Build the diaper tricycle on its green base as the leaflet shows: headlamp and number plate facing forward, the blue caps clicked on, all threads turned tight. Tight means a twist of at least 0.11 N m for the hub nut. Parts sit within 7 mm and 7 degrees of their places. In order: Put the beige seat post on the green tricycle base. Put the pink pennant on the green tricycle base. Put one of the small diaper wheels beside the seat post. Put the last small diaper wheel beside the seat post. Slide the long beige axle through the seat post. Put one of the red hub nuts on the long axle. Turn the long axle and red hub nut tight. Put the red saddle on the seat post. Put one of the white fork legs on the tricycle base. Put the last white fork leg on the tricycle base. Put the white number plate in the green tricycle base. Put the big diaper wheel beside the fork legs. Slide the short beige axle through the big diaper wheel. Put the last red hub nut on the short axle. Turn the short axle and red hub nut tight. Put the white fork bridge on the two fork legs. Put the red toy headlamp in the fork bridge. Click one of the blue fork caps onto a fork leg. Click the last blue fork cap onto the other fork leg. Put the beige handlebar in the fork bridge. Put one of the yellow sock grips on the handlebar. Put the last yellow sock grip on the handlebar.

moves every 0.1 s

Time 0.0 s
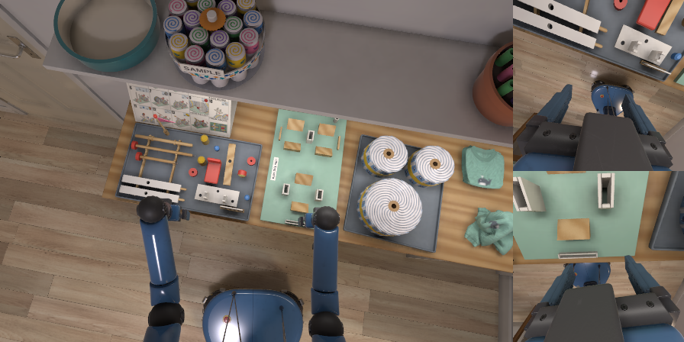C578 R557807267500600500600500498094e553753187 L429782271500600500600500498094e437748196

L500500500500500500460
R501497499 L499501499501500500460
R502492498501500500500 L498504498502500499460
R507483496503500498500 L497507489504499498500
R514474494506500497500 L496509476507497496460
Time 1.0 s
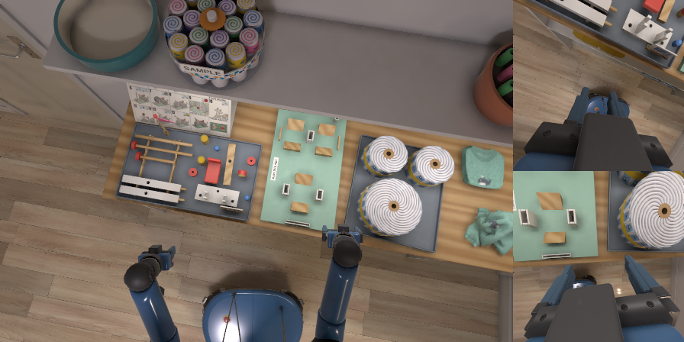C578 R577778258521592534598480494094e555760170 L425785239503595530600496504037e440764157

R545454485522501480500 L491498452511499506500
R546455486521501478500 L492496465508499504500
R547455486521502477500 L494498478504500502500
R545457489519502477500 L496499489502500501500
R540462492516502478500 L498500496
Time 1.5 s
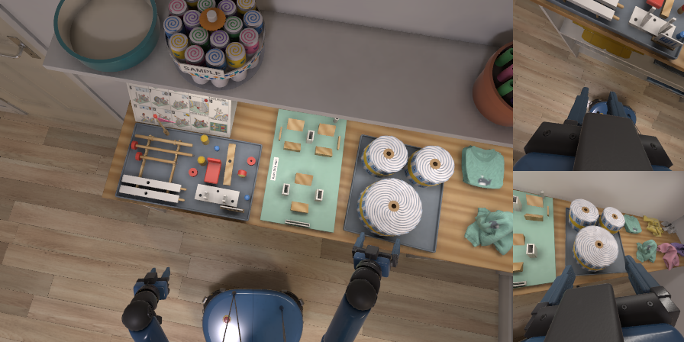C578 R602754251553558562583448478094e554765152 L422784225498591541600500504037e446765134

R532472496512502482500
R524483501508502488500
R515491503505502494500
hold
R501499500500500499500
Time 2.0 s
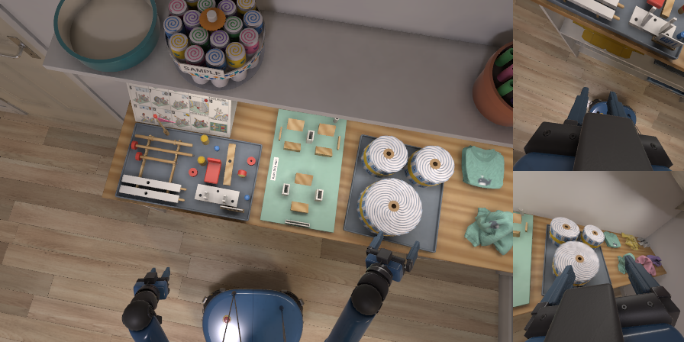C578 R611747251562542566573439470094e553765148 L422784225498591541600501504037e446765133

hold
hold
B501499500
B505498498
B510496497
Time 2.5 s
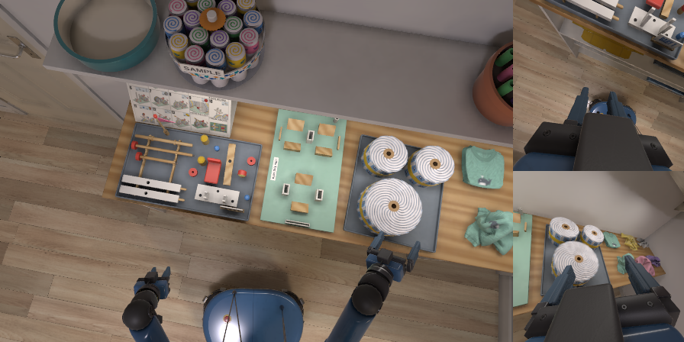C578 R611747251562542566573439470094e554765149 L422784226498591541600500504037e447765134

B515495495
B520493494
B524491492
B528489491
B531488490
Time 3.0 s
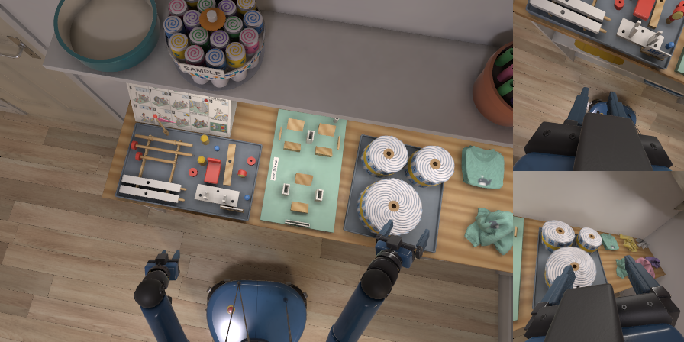C578 R620747261564542564572439468094e559765158 L430784241499591541600500501037e452765147

B534487489
B536485488
B538485487
B539485487
B539485487
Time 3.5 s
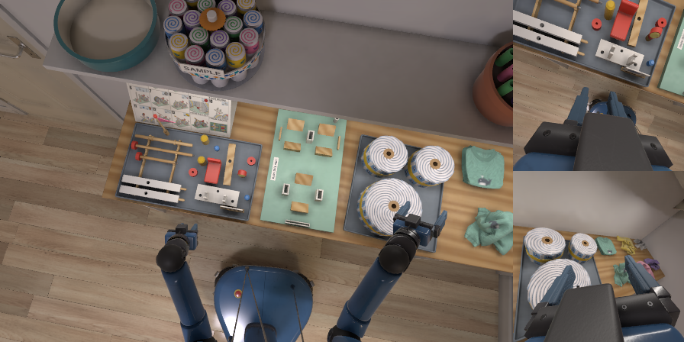C578 R634747274567542561571439465094e569765175 L443784262501591541600501497037e461765169

B539484487
B539484487
B538485487
R500500500 B536486488
B533488489
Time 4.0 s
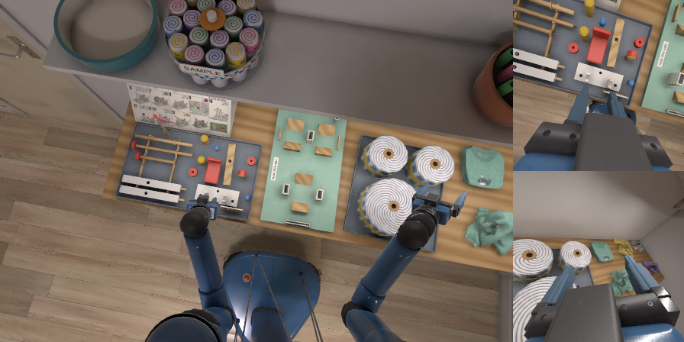C578 R652748289570542558569439462094e581765193 L461784288503591540600501491037e473765191

B530489490
B526490491
B522491493
L499499498 B518493494
B514495495
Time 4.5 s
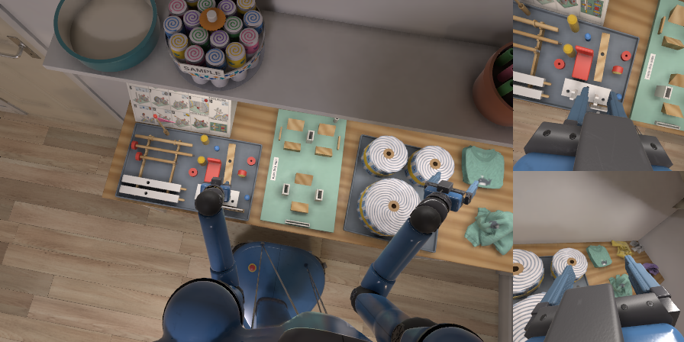C578 R662748297572542556568439460094e588765203 L471784301504591540599501488037e481765205

B509496497
hold
hold
hold
hold
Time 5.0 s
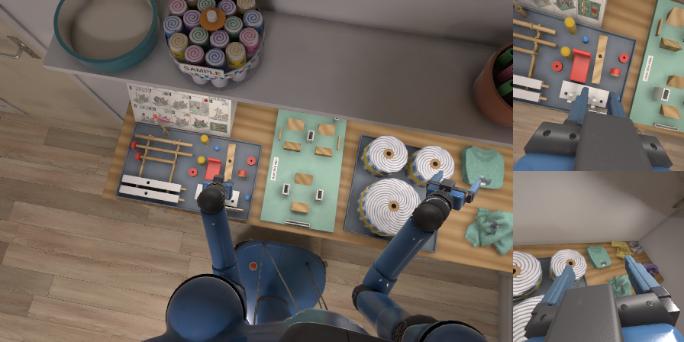C578 R663747298572542555568439459094e590765205 L472784302504591540599500488037e482765208

hold
hold
hold
R500503500 L500503500
R500508499e500509500 L500508499e500509500
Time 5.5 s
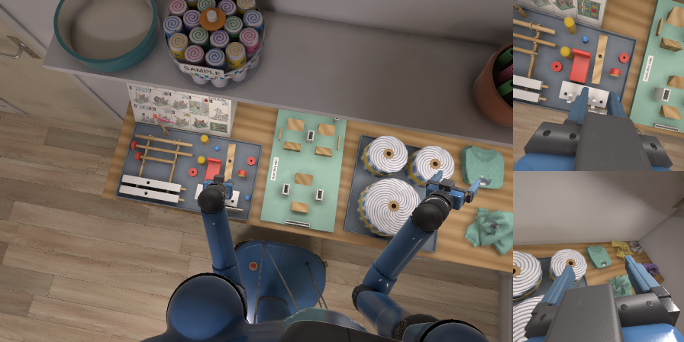C578 R663748298572542555568439459094e590765205 L472785302504591540599501488037e482765207

R499515499e501517501 L500515499e500518501
R499521500e500522500 L500521500e500522500
R500525501e499521498 L500525501e500521498
R501526500e499521498 L500525500e500520498
R501522500e500521499 L500522500e500520499
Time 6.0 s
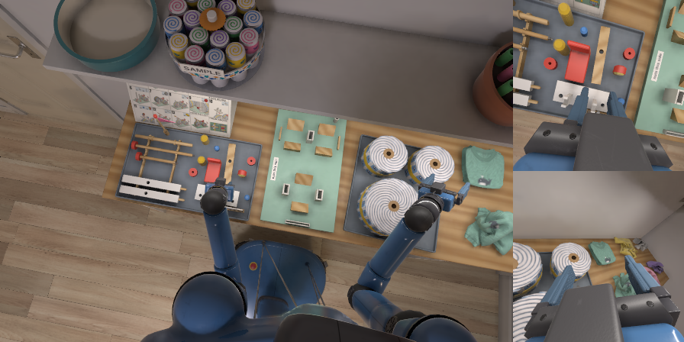C578 R663761298572542555568439459094e589776204 L472797302504591540599501488037e482776207

R500519500e500520500 L500519500e500520500
R499518499e500520500 L500518499e500520500
R499520499e500520500 L500520499e500520500
R500520500e500521500 L500520500e500521500
R500520501e500521501 L500520501e500521501
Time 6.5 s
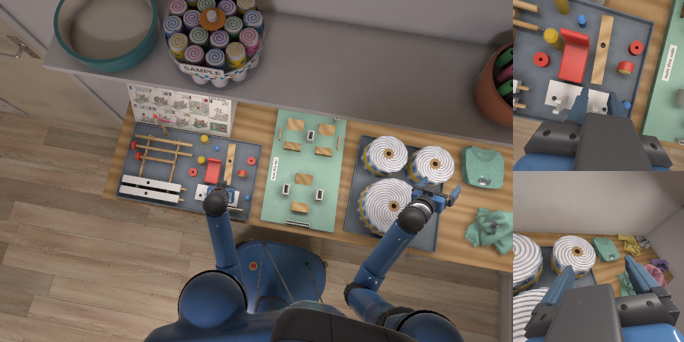C578 R663772298572542555568439459094e589787204 L472808302504591540599501488037e482787207

R500521500e500521500 L500520500e500521500
R500519500e500521501 L500519500e500521500
R500514500e502520503 L500515500e500521503
R500508500e502514503 L500508500e500515503
hold
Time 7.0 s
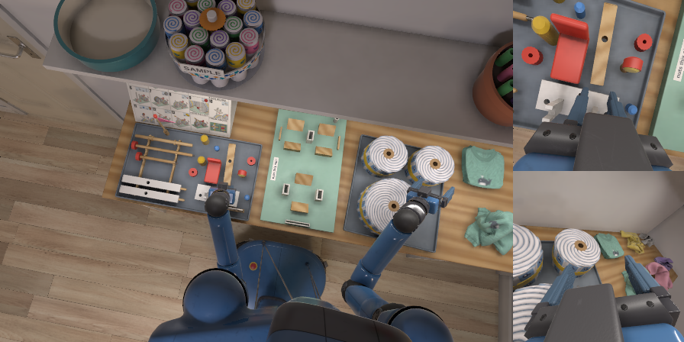C578 R663780298572542555568439459094e590798205 L472816302504591540599501488037e482797208

hold
hold
hold
hold
R500501503 L499500502
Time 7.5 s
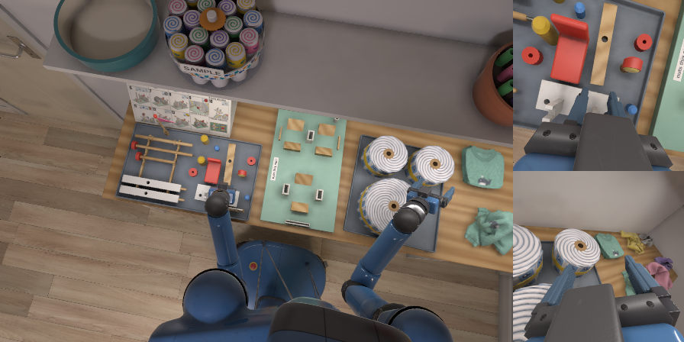C578 R663780298572542555568439459094e590798205 L472816302504591540599501488037e482797208

R499501506 L498500504
R499500505 L498501505
L499502504
L499501502
hold
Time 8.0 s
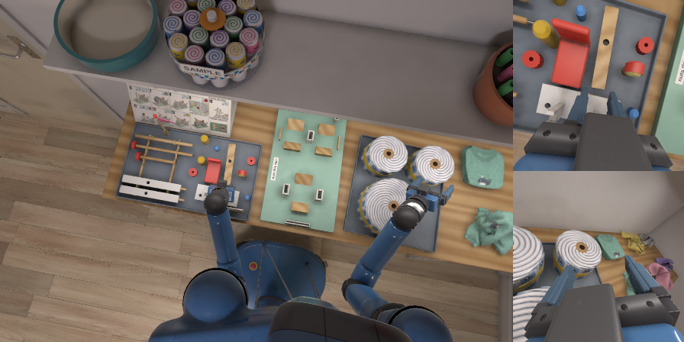C578 R663780300572542555568439459094e590797206 L471817304504591540599500488037e482797210

L500499500
hold
hold
hold
L501508503500501501500
L501515507500501502500
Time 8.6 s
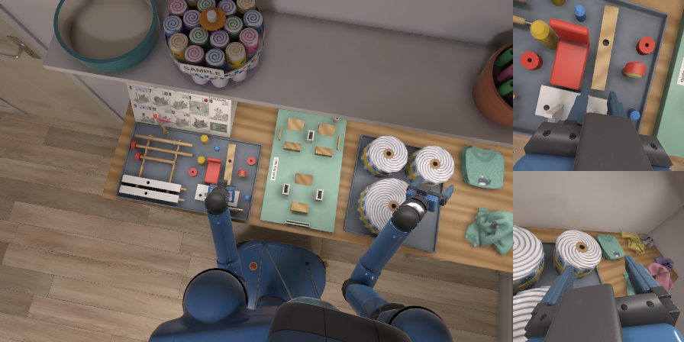C578 R663780300572542555568439459094e590797206 L472819305504591540599502487037e482797210

L501519508
L501518509500500501500
L500513506
L500507503500500500463
hold
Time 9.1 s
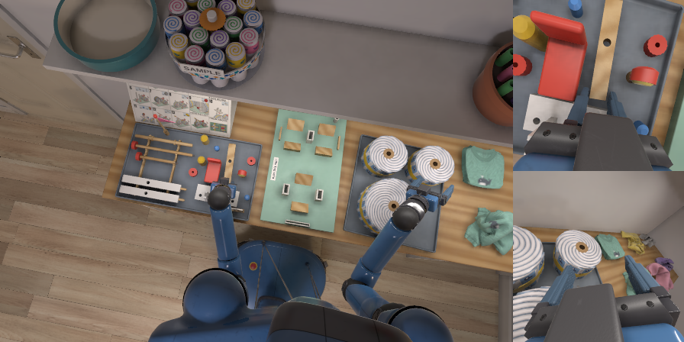C578 R663780300572542555568439459094e590797206 L472826309503592540599503487037e481798210

L500500500
R500500500 L500500500
hold
hold
L500500500
L500496500
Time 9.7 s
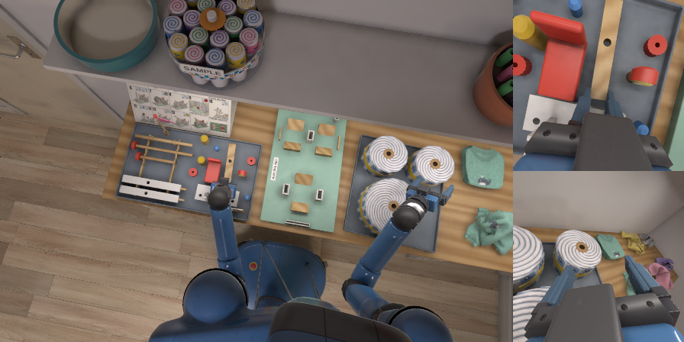C578 R663780300572542555568439459094e590797206 L472826308503592540599503487029e481798210

L500492500
L501486501500499499500
L503480503500498497500
L511470509499494490500
L521463516498489482500
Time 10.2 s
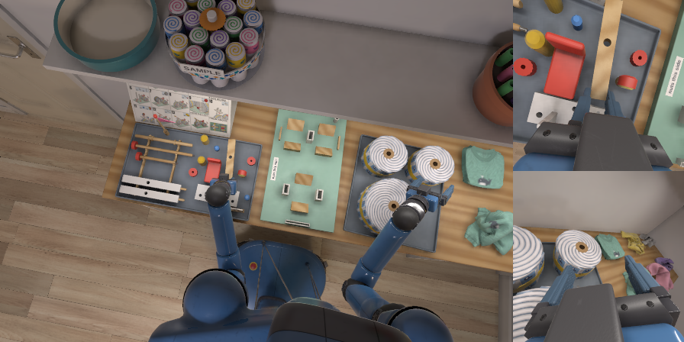C578 R663780299572542555568439459094e590797206 L475814311510591540600492494029e480798216

L533461522497486477500
L542463527495485474500
L547466529492484472500
L550469529490484472500
L552471528487485473500
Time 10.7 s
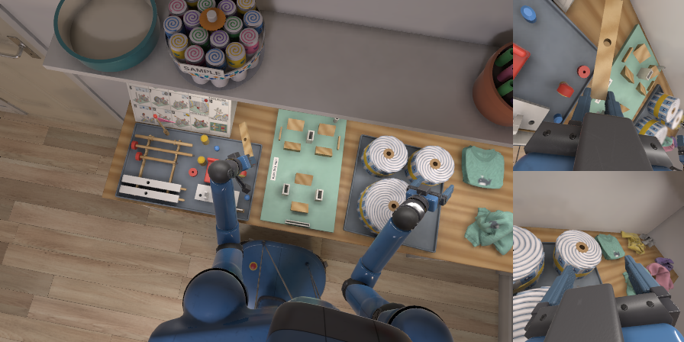C578 R663780300572542555568439459094e590797206 L499796326542584535581448527029e479795240

L552473528484486473500
L552475529481486474500
L552476529478487476500
L552477529474488477500
L551477528472489478500
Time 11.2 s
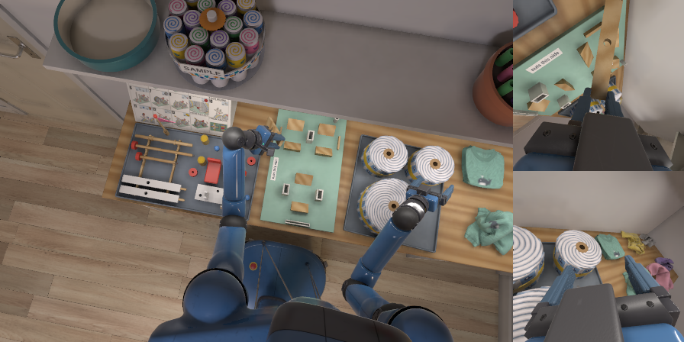C578 R663780300572542555568439459094e590797206 L527782342571569516543440568029e482786263

L549478526470490481500
L548478525468491483500
L546478523467493485500
L543479521467494487500
L536483517472495490500
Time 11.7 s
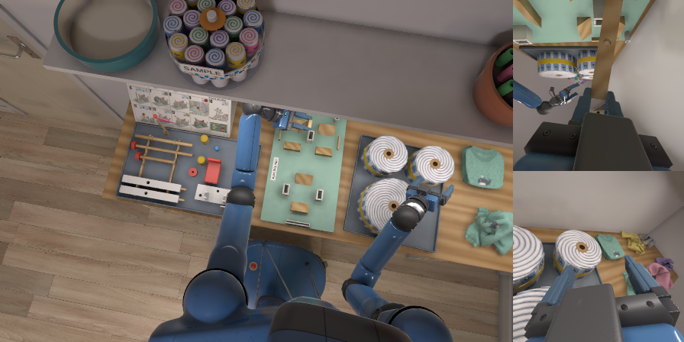C578 R663780300572542555568439459094e590797206 L552771354587548490520483596029e489769283

L527488512479497494500
L519494507487498496500
L511499503492498497500
L505501501496499499500
hold
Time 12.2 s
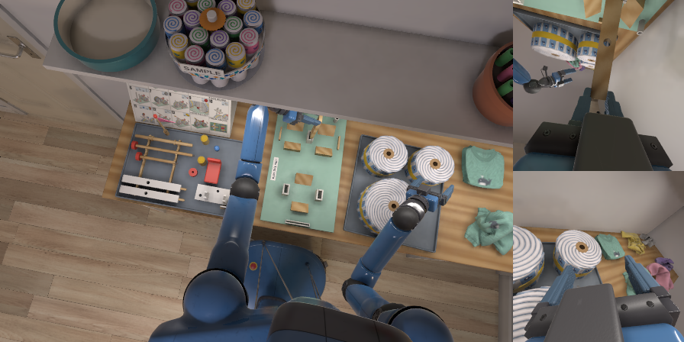C578 R663780300572542555568439459094e590797206 L559769357590541484517501598029e493762289

hold
hold
hold
L498502500501501499500
L497505500
L497506500500501499500
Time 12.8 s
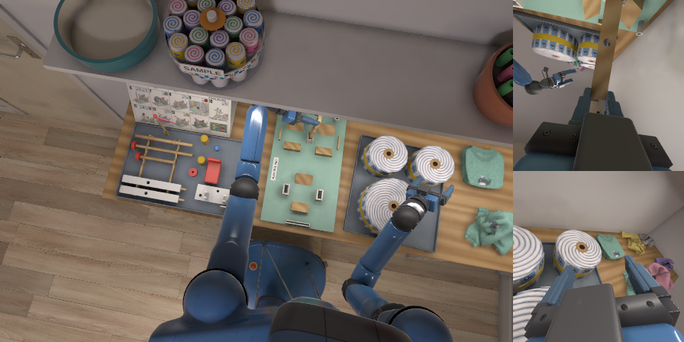C578 R663780300572542555568439459094e590797206 L558770357590540483518499598029e492762289

L499508500
L500515500
L500521500
L500522500
L500519500
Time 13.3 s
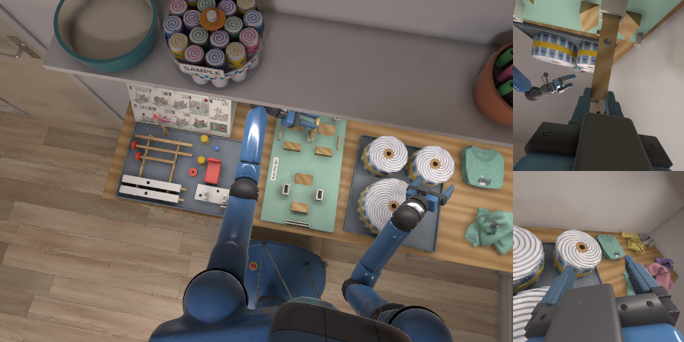C578 R663780300572542555568439459094e590797206 L558780357590540483519500598029e492762289

L500512500
L500506500
hold
hold
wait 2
L500501500500500500517
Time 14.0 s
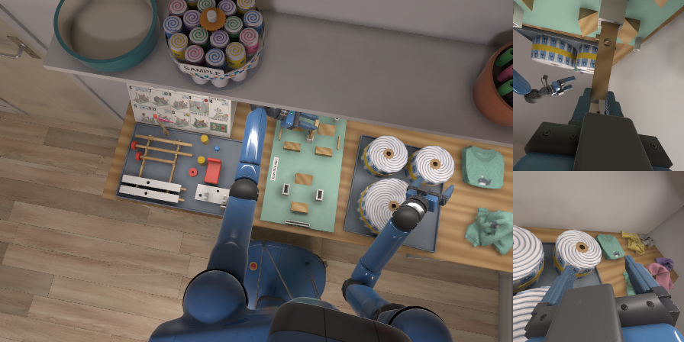C578 R663780300572542555568439459094e590797206 L558782357590540483519500598029e492763289

hold
hold
hold
hold
hold
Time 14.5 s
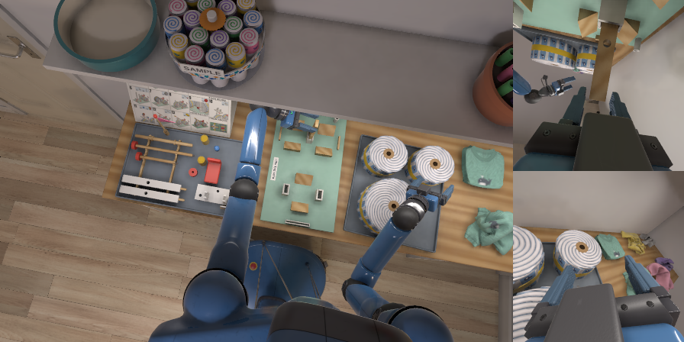C578 R663780300572542555568439459094e590797206 L558783357590540483519500598046e492763288

L497498500
L494496501
L489494502
L484493503
L477493503503499500500
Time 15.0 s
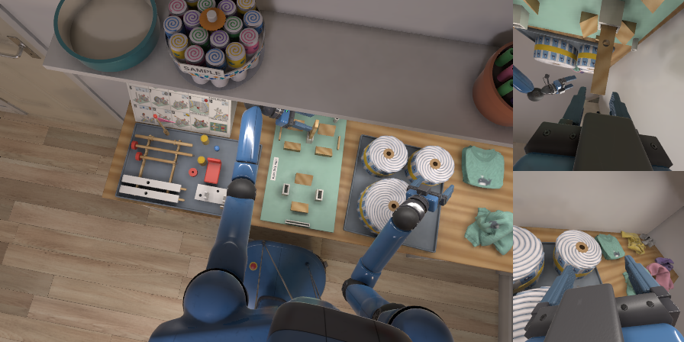C578 R663780300572542555568439459094e590797206 L553780358590540483519499598046e490763289

L469495503508499500500
L459500503515498500478
L449504501524496501500
L443507500530496503500
L440509499533496506500
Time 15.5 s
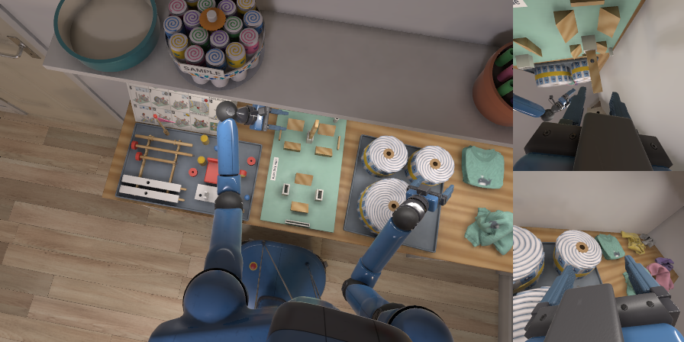C578 R663780300572542555568439459094e590797206 L526781359589545507514460591046e479773280

L439509498533497509500
L439509497533497512500
L438509497534497514500
L438509497533498516500
L438509497532498519500
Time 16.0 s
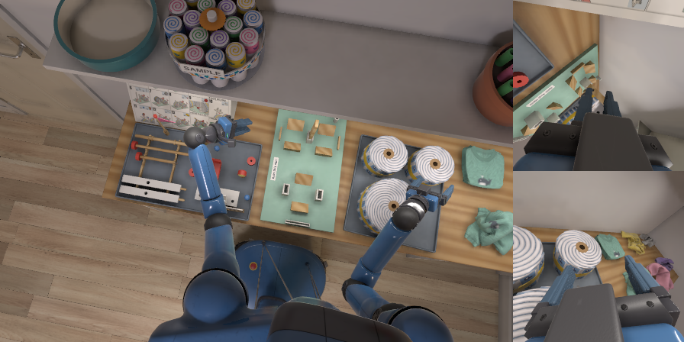C578 R663780300572542555568439459094e590797206 L492786357575551542527418551024e469785263

L438509496531498521500
L437509496529498523500
L437509496527498525500
L437510497525498527500
L437510497524498528500
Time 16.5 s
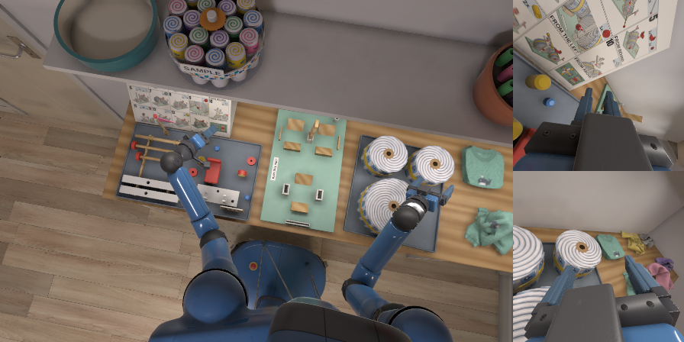C578 R663780300572542555568439459094e590797206 L457791355548550572564424510024e464791249

L436510497522498530500
L436511497519497532500
L436512498516496533500
L436513500513496534500
L440512502510496533500
